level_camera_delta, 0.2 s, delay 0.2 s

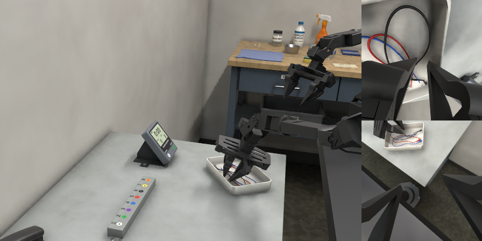R 370 409 1291, -47 82 -31, -57 -2 82, 66. L 156 569 1078, -32 90 28, -94 -34 3, 18. Camera 1440, 2 36 93, 100 -4 0

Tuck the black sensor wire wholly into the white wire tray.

R500500500500500500500 L512451485501496495517
